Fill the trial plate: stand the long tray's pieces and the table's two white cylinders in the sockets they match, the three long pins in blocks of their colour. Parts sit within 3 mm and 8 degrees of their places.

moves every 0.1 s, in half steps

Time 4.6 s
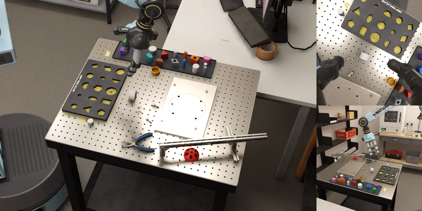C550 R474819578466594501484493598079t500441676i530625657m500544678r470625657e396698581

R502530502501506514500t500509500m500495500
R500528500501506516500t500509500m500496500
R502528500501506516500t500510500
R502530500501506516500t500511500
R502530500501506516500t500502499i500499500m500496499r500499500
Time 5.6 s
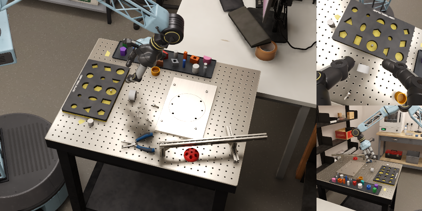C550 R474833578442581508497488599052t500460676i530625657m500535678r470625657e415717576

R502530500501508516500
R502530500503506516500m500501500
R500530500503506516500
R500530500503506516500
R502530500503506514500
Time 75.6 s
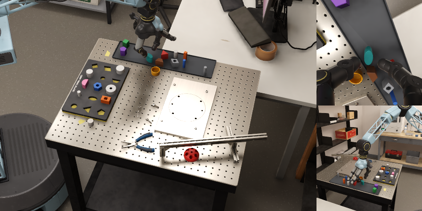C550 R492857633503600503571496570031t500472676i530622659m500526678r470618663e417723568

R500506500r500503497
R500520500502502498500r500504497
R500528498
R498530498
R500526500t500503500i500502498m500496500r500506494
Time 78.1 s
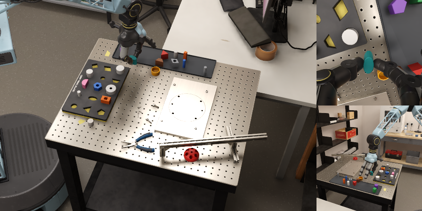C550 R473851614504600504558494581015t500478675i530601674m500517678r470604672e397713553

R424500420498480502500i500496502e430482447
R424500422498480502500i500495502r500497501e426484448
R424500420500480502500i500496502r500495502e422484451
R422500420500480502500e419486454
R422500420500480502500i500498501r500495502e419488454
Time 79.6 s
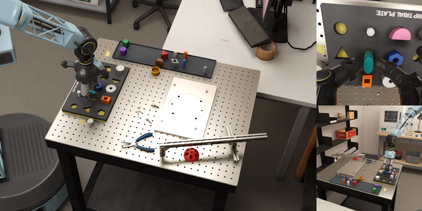C550 R436859574502600504525496597015t500478675i530594677m500517678r470595676e362710530

hold
hold
R498504502498500500500
R498510502496500501500
R498514502e517506503
R500514502498500500500e514510497
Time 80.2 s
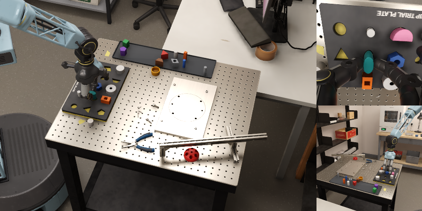C550 R435861574501600502525497597015t500478675i530594677m500517678r470595676e364710530

R500514500
R500514500
hold
hold
hold
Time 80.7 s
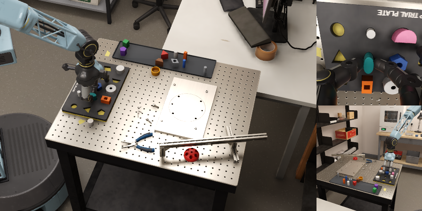C550 R435864574501600502525498597015t500479675i530594677m500517678r470595676e366711530

Rt500506498m500492497
Rt500502499m500497499
R500500500t500499500m500501500
hold
Rt500499500
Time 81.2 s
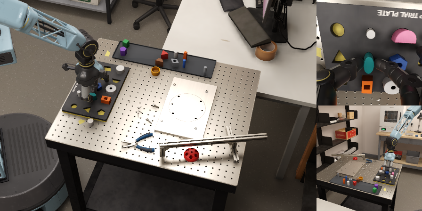C550 R435864574501600502525498597018t500477675i530594677m500519678r470595676e366711530

Rt500499500m500501500
Rt500497500m500503500
Rt500496500
Rt500497500i500504498m500503500r500504498
Rt500499500i500516491m500503500r500515492
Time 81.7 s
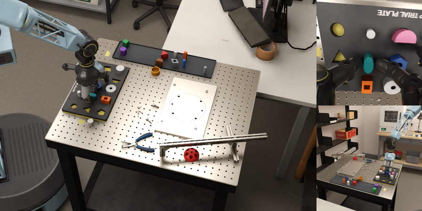C550 R435864574501600502525498597025t500474675i530595676m500522678r470595676e366711530

R500498500i500517491r500517491
R500490500i500516490r500516490
R500480500i500515489r500514490
R500466500i500512490r500512491
R502456502t500501500i500509492m500498500r500510492
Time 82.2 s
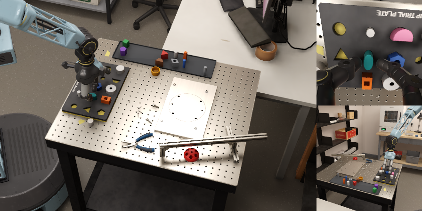C550 R435860574501600502525498597027t500474675i530620661m500524678r470619661e364709531

R521452514500502500500i500504496m500497499r500505496e488484511
R545454529500504500500t500504499i500498502m500493498r500498501e511494512
R571470544500506502500t500502500i500501499m500499500r500501499
R587488553502508500500i500501500m500497500r500501500
R594500560502508500500t500500501i500502498m500503501r500503498e586528519
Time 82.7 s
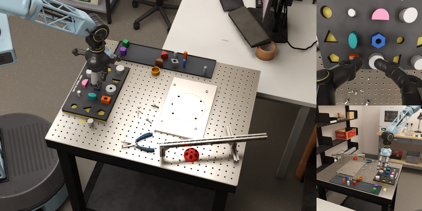C550 R448851582501600502529497596020t500476675i530624657m500520677r470624657e370709535

R594500560500508500500e586532521
R594500560500506500500
R594500560502506498500
R594500558502508498500i500503497e578532531
R592500558500508498500i500503497e576536533
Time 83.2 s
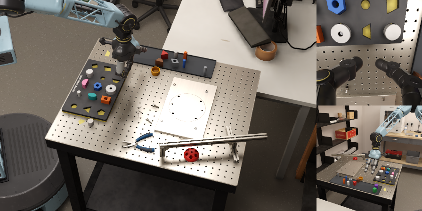C550 R472851597501600503535496593023t500476676i530619662m500522678r470625657e391717541

R594500560500508498500i500503497
R594500560502506498500i500506495
R594498560502506498500i500507494e570538542
R594502558500506498500i500508493e571542544
R594502560500508498500i500503497e568542549
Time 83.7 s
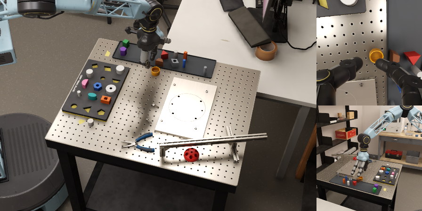C550 R496851612501600504541496591023t500476676i530624658m500522678r470625657e410727552

R594500560502508498500e564542554
R594498560501506496500e563544556
R594500558499506496500e561546559
R594502560500506498500e561550565
R590502557500508498500e557552566
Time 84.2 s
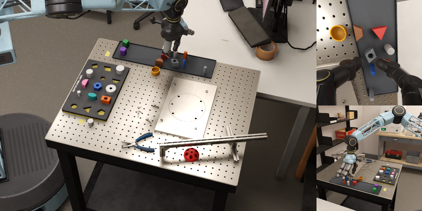C550 R517851626502600504546496589023t500476676i530625657m500522678r470625657e427740567

R573506548e545544558
R554510534499504496500
R528506517
R509502504
R500498498502500498500
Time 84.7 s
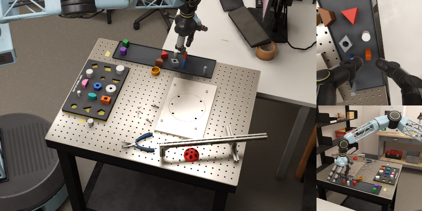C550 R531853635503600504550495587023t500476676i530625657m500522678r470625657e434747576

hold
hold
hold
R500512500
R502524500
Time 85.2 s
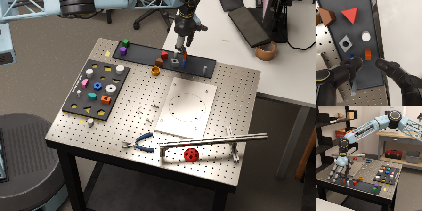C550 R531853635503600505550494587023t500476676i530625657m500522678r470625657e434747576

R502530500
R500524502t500502500m500499500
R498518500t500505500m500496500
R500514500t500505500
Rt500505500m500496500
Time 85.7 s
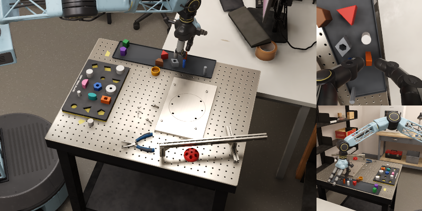C550 R531859635503600505550494587017t500479676i530625657m500519678r470625657e435750576

R500502500t500505500m500496500
Rt500505500m500496500
Rt500505500m500495500
Rt500501499m500498499
Rt500504498i500497503m500494497r500498502
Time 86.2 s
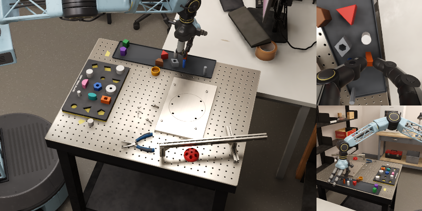C550 R531859635503600505550494587009t500484676i530625657m500516679r470625657e435750576

Rt500506497i500493506m500489495r500494505
R500492500t500507497i500493506r500490508
R500478500t500507497i500492506m500489496
R500454500t500507497i500492506r500492506e491480498
R498432500i500492506r500492505e487472499
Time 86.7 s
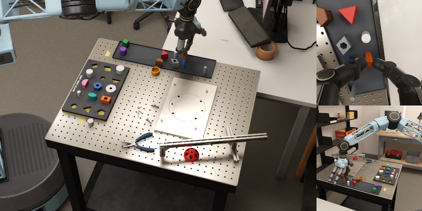C550 R531855635503600505550494587007t500484675i530615665m500515677r470615665e435748576

R485430489i500492505r500492505e477460486
R463448471500496500500i500492505r500492505e466454466
R438474450500494500500i500492505r500492505e453452442
R423490436500494500500i500492505r500492505e442452430
R414496432502494502500i500494503r500493504e438454427
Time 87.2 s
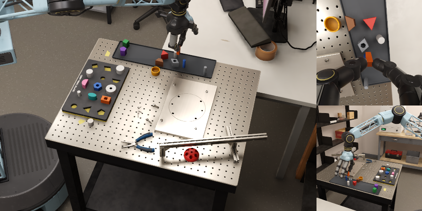C550 R521844626504600505547494588007t500484675i530603673m500515677r470602673e425737566

R412498431502492502500e434456428
R411500429502492502500e432460430
R411500429500492502500i500497501e429462435
R411500429500492502500e428466439
R412500431502492502500i500496501e427468442
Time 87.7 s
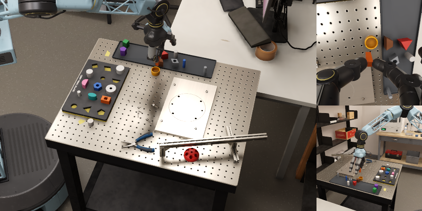C550 R499844609504600506541493591007t500484675i530597675m500515677r470598675e407726549

R412500431502492502500e423470445
R412500431502494502500e421472447
R412500431500494502500e420474451
R411500429500492502500
R412500431502492502500
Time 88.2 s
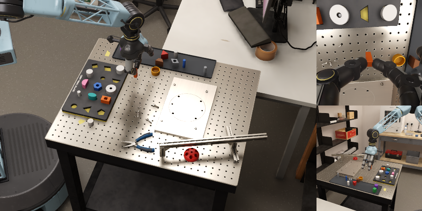C550 R476844591504600507534492594007t500484675i530594676m500515677r470598675e386718537

R412498431502492502500e413480457
R412500431502494502500e414484459
R414502430500494502500e413486463
R421512437500494502500
R436526450500494502500
